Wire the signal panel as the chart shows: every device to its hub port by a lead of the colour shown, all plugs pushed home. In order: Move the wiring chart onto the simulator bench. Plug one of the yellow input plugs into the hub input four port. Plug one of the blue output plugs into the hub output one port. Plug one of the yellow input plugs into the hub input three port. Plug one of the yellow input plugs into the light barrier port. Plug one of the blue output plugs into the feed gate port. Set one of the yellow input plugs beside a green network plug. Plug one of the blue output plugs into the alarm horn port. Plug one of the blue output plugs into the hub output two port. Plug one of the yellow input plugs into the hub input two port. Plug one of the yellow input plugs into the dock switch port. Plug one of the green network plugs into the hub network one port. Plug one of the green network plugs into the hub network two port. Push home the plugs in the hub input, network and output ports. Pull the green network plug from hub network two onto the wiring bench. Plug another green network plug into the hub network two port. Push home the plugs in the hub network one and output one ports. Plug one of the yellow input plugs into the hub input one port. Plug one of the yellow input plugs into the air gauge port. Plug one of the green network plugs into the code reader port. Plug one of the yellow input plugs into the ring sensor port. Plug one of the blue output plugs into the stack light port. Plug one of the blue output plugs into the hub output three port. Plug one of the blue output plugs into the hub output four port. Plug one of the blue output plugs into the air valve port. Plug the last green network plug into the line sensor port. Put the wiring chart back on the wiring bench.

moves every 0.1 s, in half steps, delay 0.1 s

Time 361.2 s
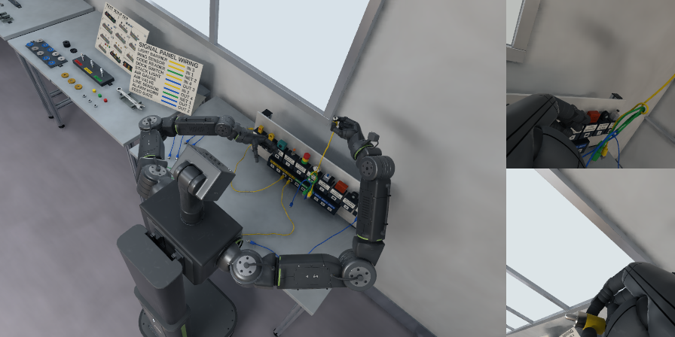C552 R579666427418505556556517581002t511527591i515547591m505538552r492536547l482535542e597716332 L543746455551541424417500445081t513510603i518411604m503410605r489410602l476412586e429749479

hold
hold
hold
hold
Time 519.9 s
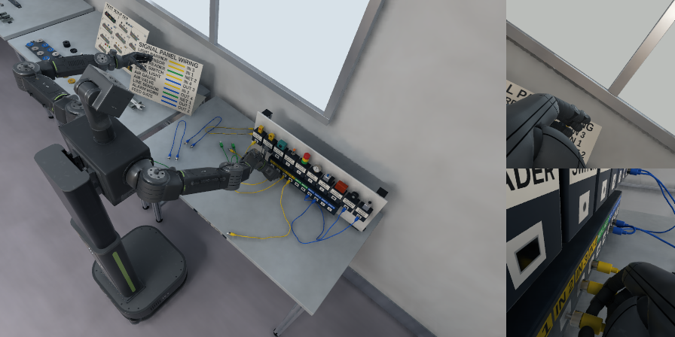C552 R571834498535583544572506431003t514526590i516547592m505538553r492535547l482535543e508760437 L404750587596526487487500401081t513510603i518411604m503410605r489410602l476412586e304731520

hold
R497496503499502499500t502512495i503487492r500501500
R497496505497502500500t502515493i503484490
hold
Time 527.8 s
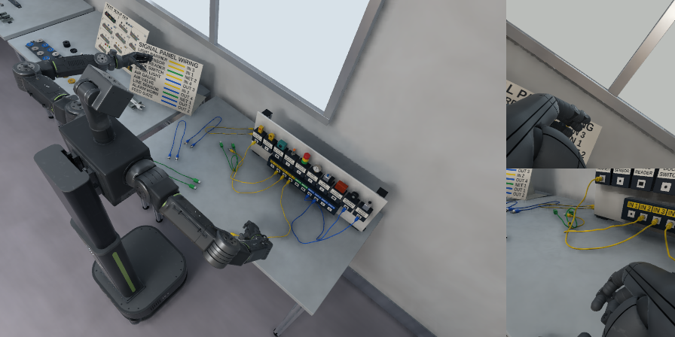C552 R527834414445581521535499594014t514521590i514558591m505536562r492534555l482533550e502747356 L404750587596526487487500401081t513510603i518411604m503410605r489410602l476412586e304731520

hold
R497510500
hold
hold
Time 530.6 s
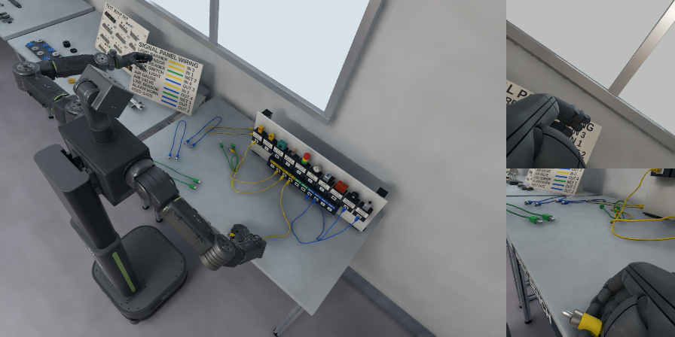C552 R516847417442581510510495599006t515522590i516546592m505536562r492534555l482533550e500762359 L404750587596526488487500401081t513510603i518411604m503410605r489410602l476412586e304731520

Rt500511497i502490494m500500497
Rt500510496l501500498
Rt500510496i501490494m500500497r500500498l501500498
Rr500500498
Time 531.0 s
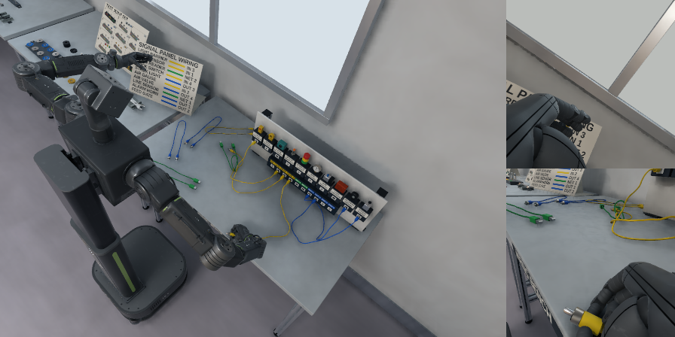C552 R516847417442581510510495599003t516525590i516546592m505536559r492534553l483533548e500762359 L404750587596526488487500401081t513510603i518411604m503410605r489410602l476412586e304731520

Rm500500497r500500498l500500498
hold
Rm500500497r500500498l500500498
hold
hold
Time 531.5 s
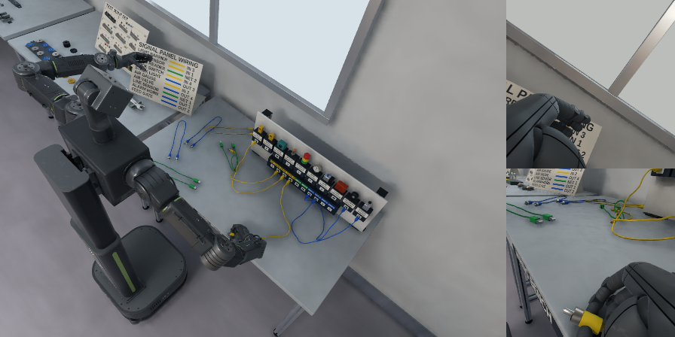C552 R516847417442581510510495599002t516526590i517546592m505536555r492534549l482533545e500762359 L404750587596526487487500401081t513510603i518411604m503410605r489410602l476412586e304731520

R499498499t500504498i500494497
R499494499t500499500i500499500m500500501r500500501l500500501
Ri500501500
R499494499t500498500
Rt500498499i500502499
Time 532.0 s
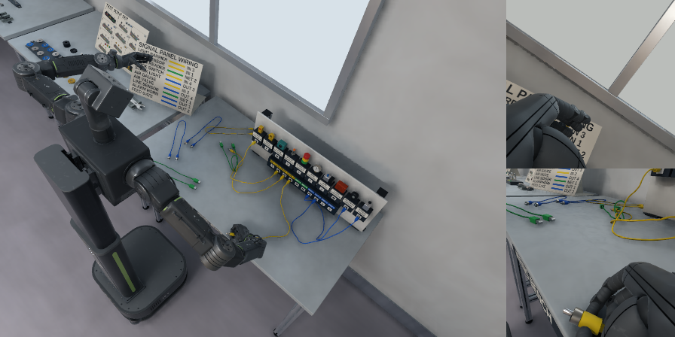C552 R516847417442581510510495599004t516525590i516547593m505536555r492534550l482533545e500761359 L404750587596526487487500401081t513510603i518411604m503410605r489410602l476412586e304731520

Rt500497499i500502499
Rt499496500i500504500
Rt499504501i500495500m500500507r499500505l500500505
Rt499504501i499495500
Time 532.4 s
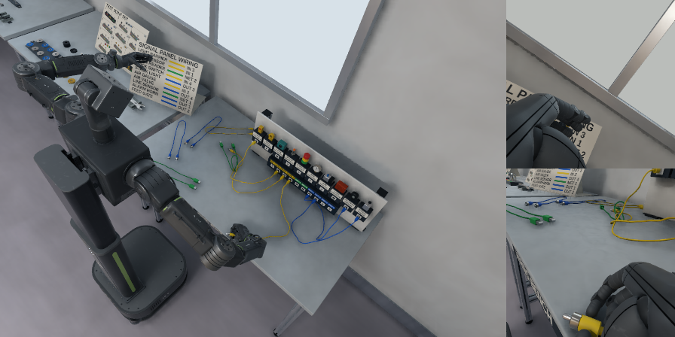C552 R516846417442581510510495599009t515521590i516550592m505536555r492534550l482533545e500761359 L404750587596526488487500401081t513510603i518411604m503410605r489410602l476412586e304731520

hold
Rt500501499i500497498l500500501
Rt500506497i501493496m500500499r500500499l500500499
Rt501510496i502490494m500500497r500500497l500500498
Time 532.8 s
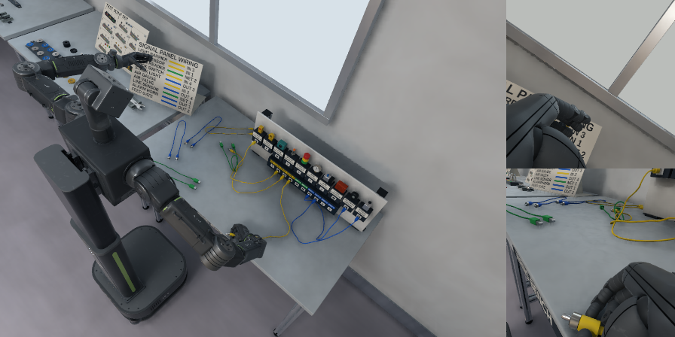C552 R516846417442581510510495599005t514524591i515547592m505536562r491534555l482533550e500761359 L404750587596526487487500401081t513510603i518411604m503410605r489410602l476412586e304731520

Rt501510496i502489494l501500498
Rt501510496m500500497r500500498l501500498
Ri501488493m500500497r500500498l501501498
Rt501511495i501488493r500500498
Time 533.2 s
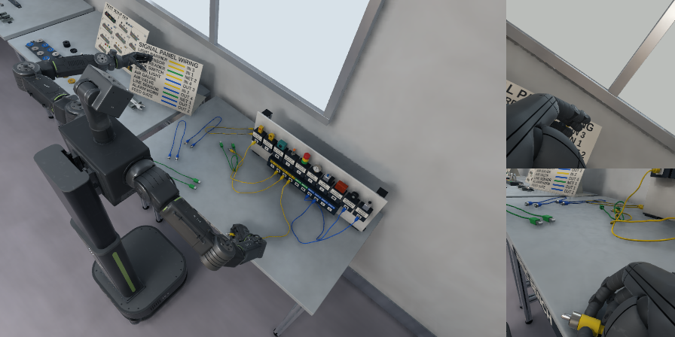C552 R516846417442581510510495599003t515525591i517546592m505536559r491534552l482533548e500761359 L404750587596526488487500401081t513510603i518411604m503410605r489410602l476412586e304731520

Rm500500497r500500498l500500498
hold
Rm500500498r500501498l500500498
hold
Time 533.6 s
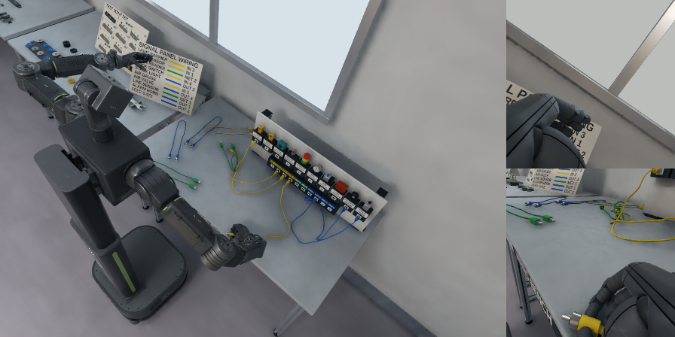C552 R516846417442581510510495599003t515525591i516546592m505536555r492534550l482533546e500761359 L404750587596526487487500401081t513510603i518411604m503410605r489410602l476412586e304731520

Rm500501498r500501498l500501498
hold
hold
R499472499
R499446499r500501499l500501499
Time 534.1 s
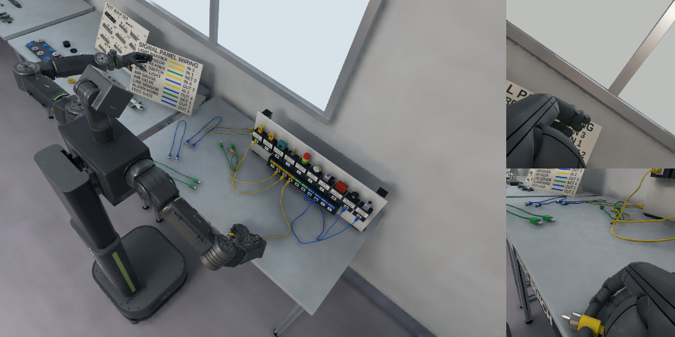C552 R516846417442581510510495599003t515525591i516546592m505537553r492535548l482534543e500761359 L404750587596526488487500401081t513510603i518411604m503410605r489410602l476412586e304731520

R500422497
R499418499
R499436499
hold
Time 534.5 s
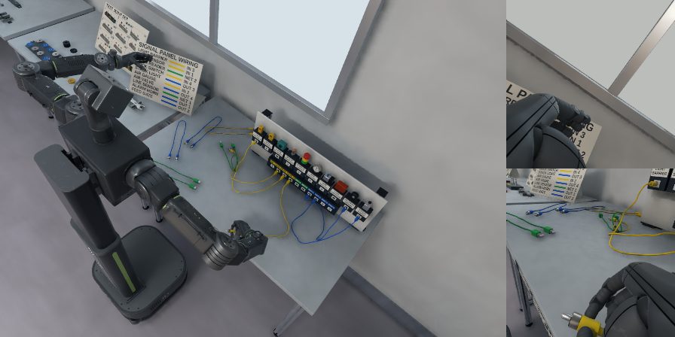C552 R516836417442581510511495599003t515525591i516546593m505537553r492535547l481535542e502752356 L404750587596526488487500401081t513510603i518411604m503410605r489410602l476412586e304731520

hold
hold
hold
R499498499
R501496504501502499500
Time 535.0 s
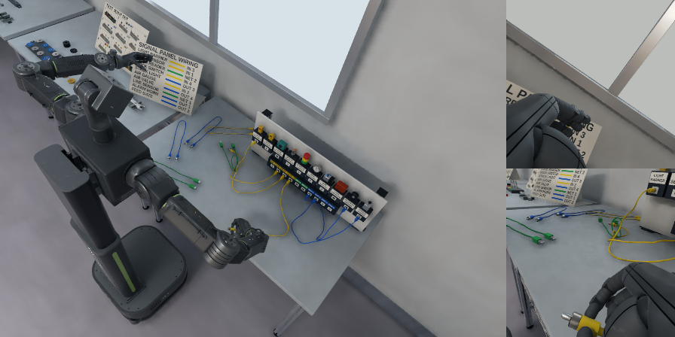C552 R516833417442581510510495599003t515525591i516546593m505537553r492535547l481535542e503747356 L404750587596526487487500401081t513510603i518411604m503410605r489410602l476412586e304731520

R517490528504514499500
R534484553510528499500
R546476572513538499500
R554472578514544501500
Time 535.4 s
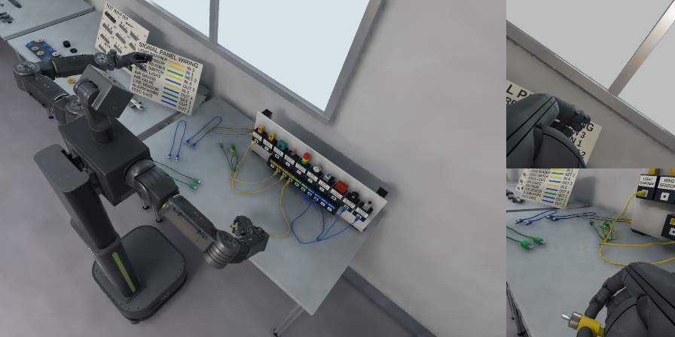C552 R519831421443580517518492598003t515525591i516546593m505537553r492535547l481535542e503748356 L404750587596526488487500401081t513510603i518411604m503410605r489410602l476412586e304731520

R558468580515546502500
R560466578514548504500
R561464577515548505500
R561462574514548506500
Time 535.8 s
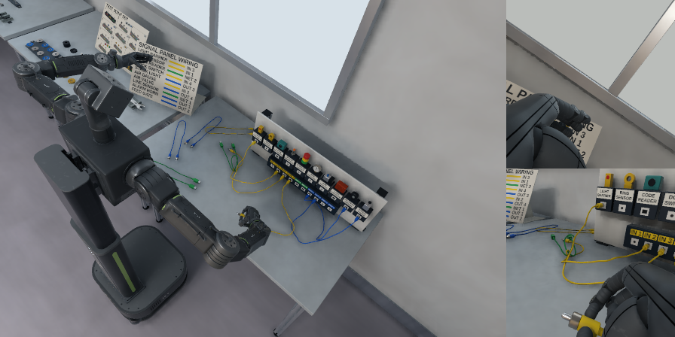C552 R528827434448578535540486590003t515525591i516546593m505537553r492535547l481535542e503750357 L404750587596526488487500401081t513510603i518411604m503410605r489410602l476412586e304731520

R561460571514548509500
R561460568512546511500
R563458564514546512500
R562458560512546513500
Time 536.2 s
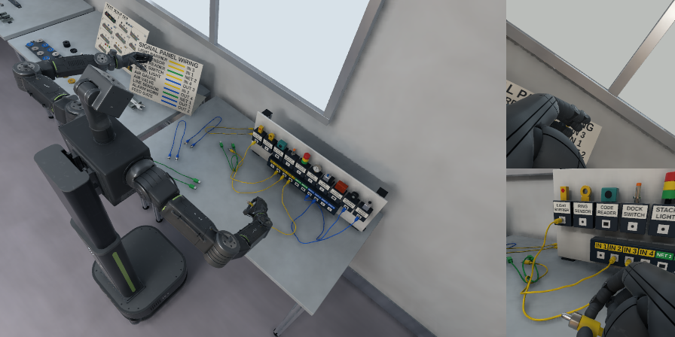C552 R538821445455573552561483577003t515525591i516546593m505537553r492535547l481535542e503753359 L404750587596526488487500401081t513510603i518411604m503410605r489410602l476412586e304731520

R558458556511546515500
R557458551510546518500
R554458548510544518500
R554460545509542519500
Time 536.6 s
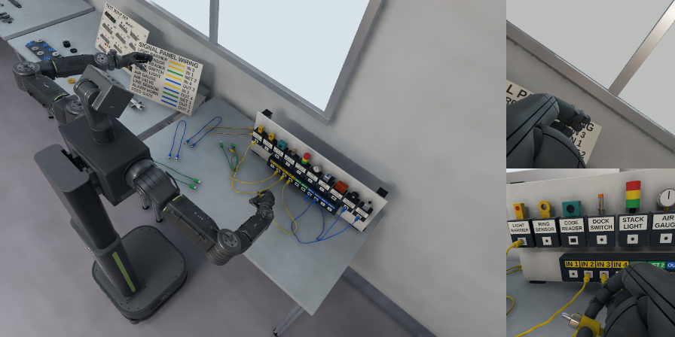C552 R547815454463566565579485560003t515525591i516546593m505537553r492535547l481535542e504755361 L404750587596526488487500401081t513510603i518411604m503410605r489410602l476412586e304731520

R551460545509542522500
R552460542507542523500
R547460541507542523500
R546460536506542524500
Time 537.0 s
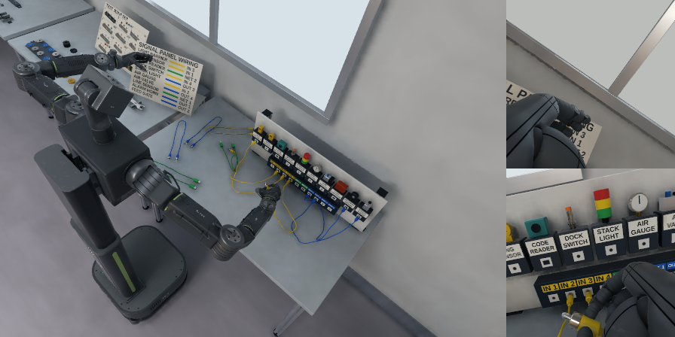C552 R555809462471559575591493541003t515525591i516546593m505537553r492535547l481535542e507754365 L404750587596526488487500401081t513510603i518411604m503410605r489410602l476412586e304731520

R541460533506542527500
R540462529504540529500
R536464525504538529500e529448538
R533466522501538528500e525452537
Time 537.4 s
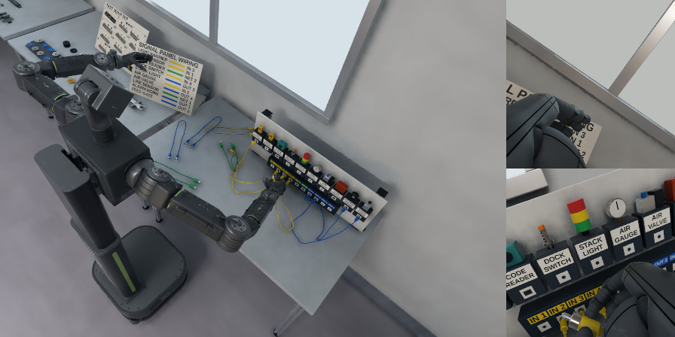C552 R562803468479553582598506521003t515525591i516546593m505537553r492535547l481535542e512747370 L404750587596526488487500401081t513510603i518411604m503410605r489410602l476412586e304731520

R527468518500536530500
R522468518498534531500
R518468517497534532500
R515468516497534535500
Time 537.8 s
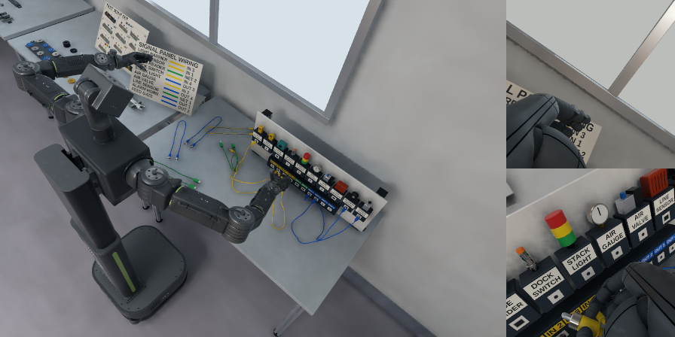C552 R567798471487550586598521502003t515525591i516546593m505537553r492535547l481535542e515740375 L404750587596526488487500401081t513510603i518411604m503410605r489410602l476412586e304730520

R508468515495532537500
R504468513494532538500e509470522
R497468511492530536500
R491468508491530538500
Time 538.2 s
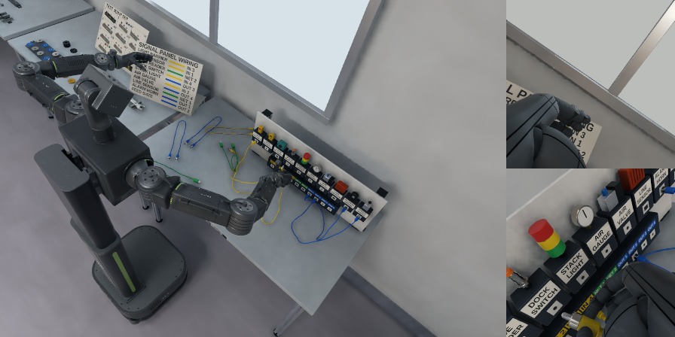C552 R569793474493550586591539485003t515525591i516546593m505537553r492535547l481535542e517734379 L404750587596526488487500401081t513510603i518411604m503410605r489410602l476412586e304730520

R486466505491528538500
R482466500489526539500
R477464499488524538500
R472462496488524538500
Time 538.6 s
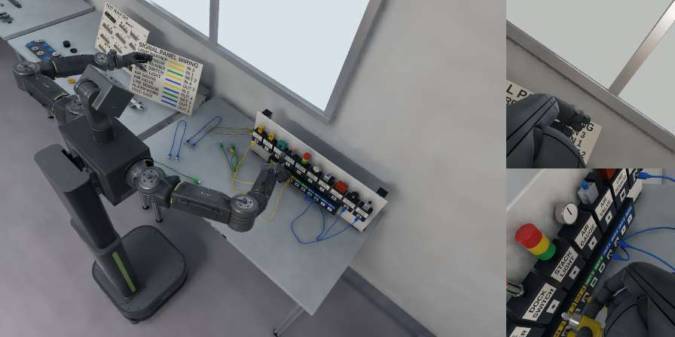C552 R567789474496553585578555470003t515525591i516546593m505537553r492535547l481535542e517731380 L404750587596526487487500401081t513510603i518411604m503410605r489410602l476412586e304731520

R466460493485524537500
R462458488484524539500
R458456484481522539500
R457456482482520537500
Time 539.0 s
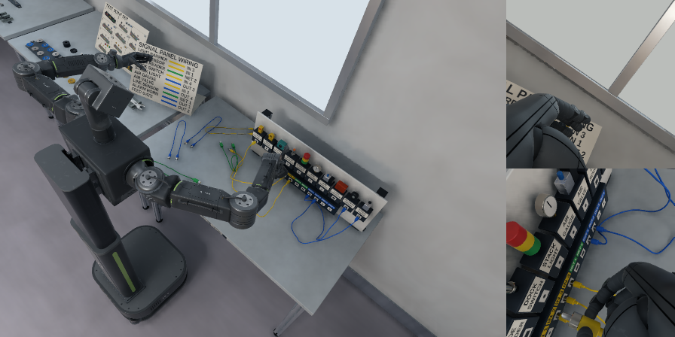C552 R562783473495558581561566456003t515525591i516546593m505537553r492535547l481535542e517728381 L404750587596526487487500401081t513510603i518411604m503410605r489410602l476412586e304731520

R468468486486514526500
R481480490
hold
hold
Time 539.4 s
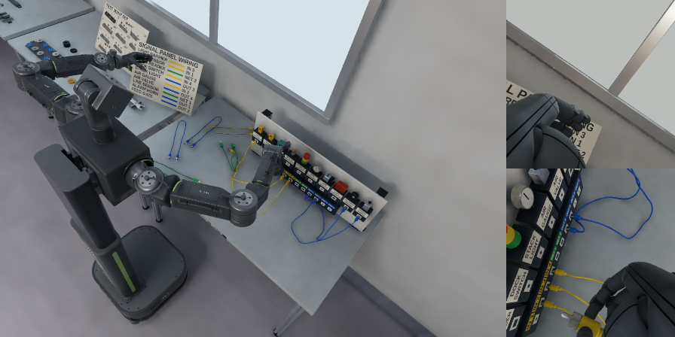C552 R558779471493563578548570448003t515525591i516546593m505537553r492535547l481535542e517725382 L404750587596526488487500401081t513510603i518411604m503410605r489410602l476412586e304731520

hold
R499498499
hold
hold
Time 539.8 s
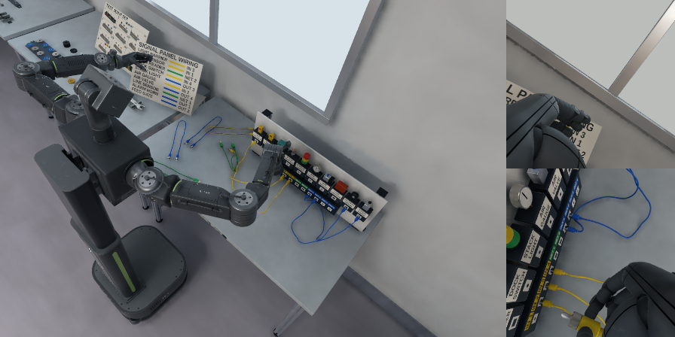C552 R558778471493563577548570447003t515525591i516546593m505537553r492535547l481535542e517725382 L404750587596526487487500401081t513510603i518411604m503410605r489410602l476412586e304731520

R509536510
R521574524e513512547
R531610534e516522566
R536622540e517532579
R539622543e514542584
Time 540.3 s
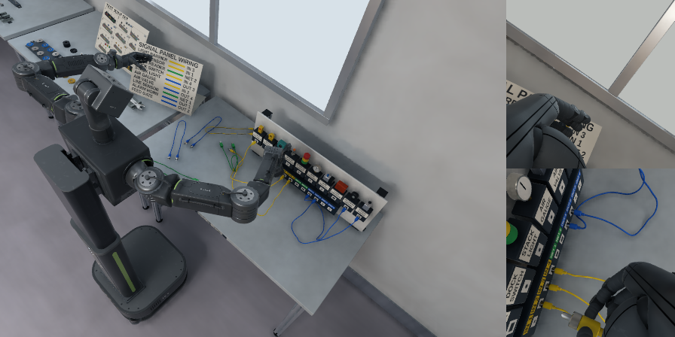C552 R560786474493563577548570447003t515525591i516546593m505537553r492535547l481535542e519726387 L404750587596526488487500401081t513510603i518411604m503410605r489410602l476412586e304731520

R540610545e511548593
R539588543
R537564542
R536546540
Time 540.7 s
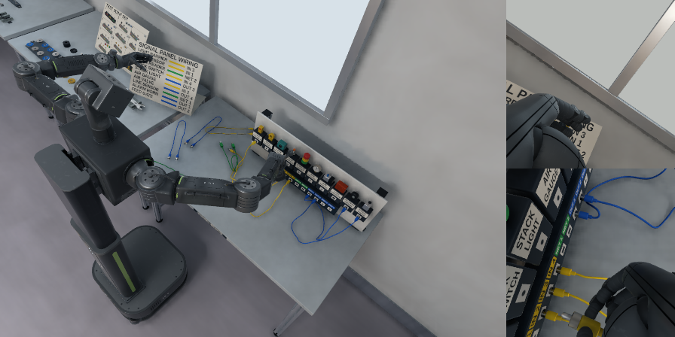C552 R566804481492563577548570447003t515525591i516546593m505537553r492535547l481535542e521733400 L404750587596526488487500401081t513510603i518411604m503410605r489410602l476412586e304731520

R536534540
R532526536
R527518530
hold
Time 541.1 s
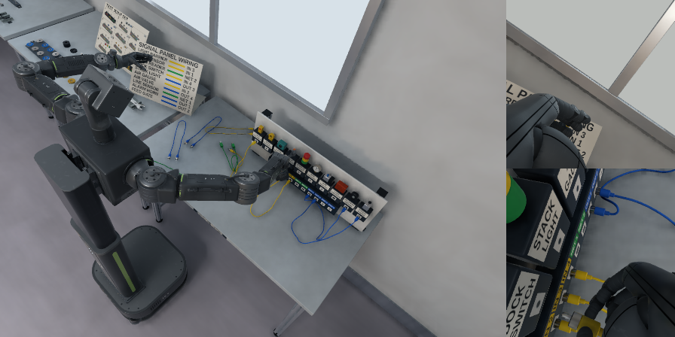C552 R572810487492563577548570447003t515525591i516546593m505537553r492535547l481535542e520738410 L404750587596526488487500401081t513510603i518411604m503410605r489410602l476412586e304731520

R508504509
hold
hold
R500500497
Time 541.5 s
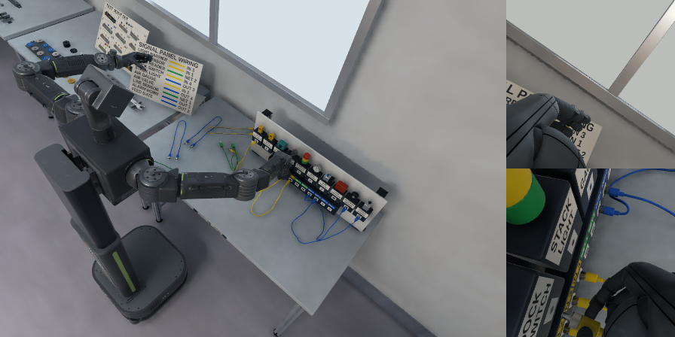C552 R574812490493563577548570447003t515525591i516546593m505537553r492535547l481535542e520740414 L404750587596526488487500401081t513510603i518411604m503410605r489410602l476412586e304731520

hold
hold
R504498499501494501500
R510498502503488500500
R512498505503488500500
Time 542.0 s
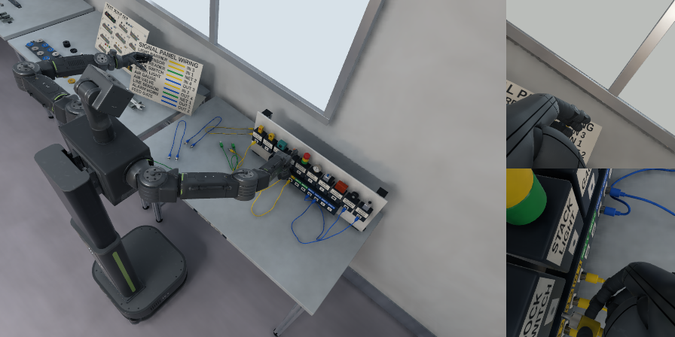C552 R574812490492563577548570448003t515525591i516546593m505537553r492535547l481535542e520741415 L404750587596526488487500401081t513510603i518411604m503410605r489410602l476412586e304731520

R511498509
R508498509
R507498507
R504498504
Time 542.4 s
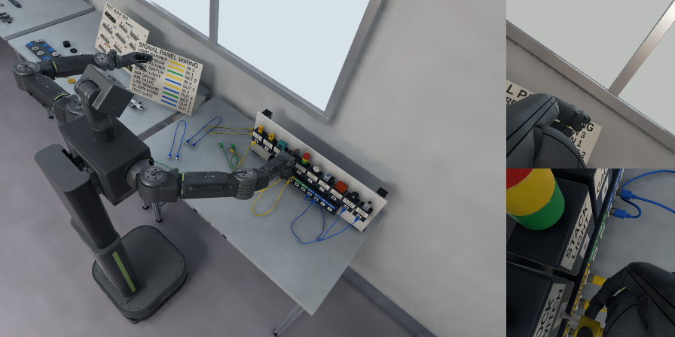C552 R576812492488562578551571451003t514525591i516546593m505537553r492535547l481535542e519743417 L404750587596526488487500401081t513510603i518411604m503410605r489410602l476412586e304731520

hold
hold
hold
hold
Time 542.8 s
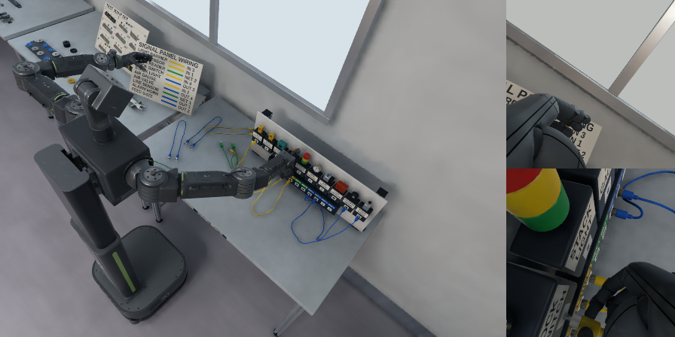C552 R576812492488562578551571451003t514525591i516546593m505537553r492535547l481535542e519743419 L404750587596526488487500401081t513510603i518411604m503410605r489410602l476412586e304731520

hold
hold
R501494499t502515492i503484489r500501500
R501492499t502516491
R503492500i503483488
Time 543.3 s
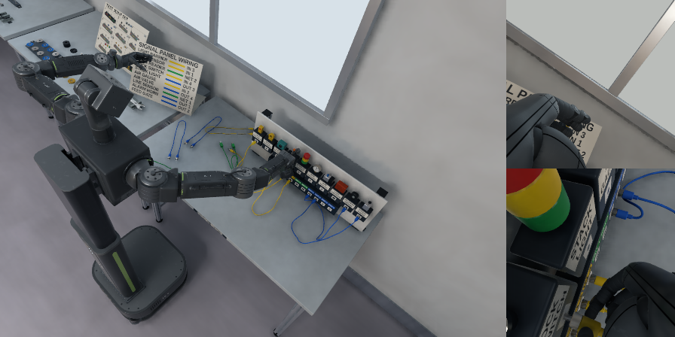C552 R576812492488562578551571451003t514526591i516546593m505537553r492536547l481535542e519743419 L404750587596526487487500401081t513510603i518411604m503410605r489410602l476412586e304731520

R504492504t503516491
R505494506
R505494509
R507494510
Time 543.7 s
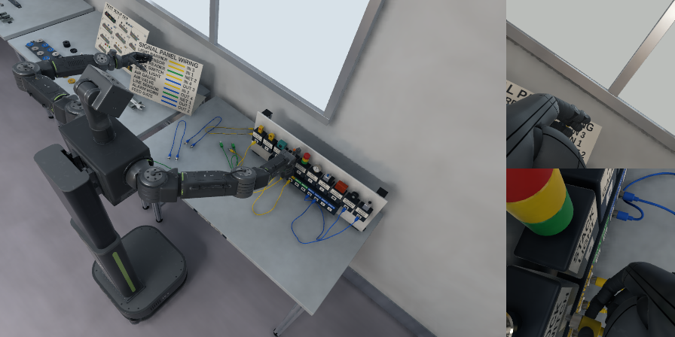C552 R577811492488562578550571451003t514526591i516546593m505537553r492536547l481535542e518743419 L404750587596526488487500401081t513510603i518411604m503410605r489410602l476412586e304731520

R508496512
R509496513
R509498516
hold
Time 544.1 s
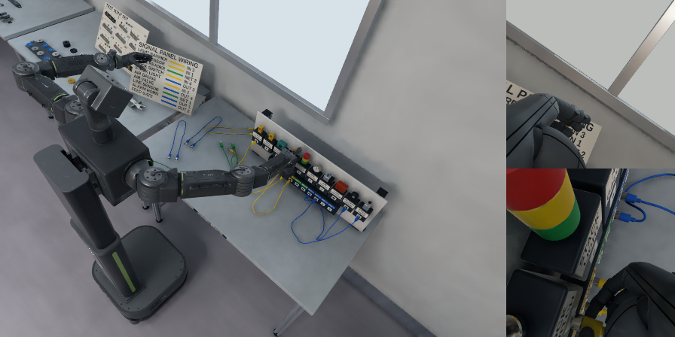C552 R578811493488562578550571451003t513526591i516547593m505537553r492536547l481535542e518744422 L404750587596526488487500401081t513510603i518411604m503410605r489410602l476412586e304731520

hold
hold
hold
hold
R503496506t503508497i502490495
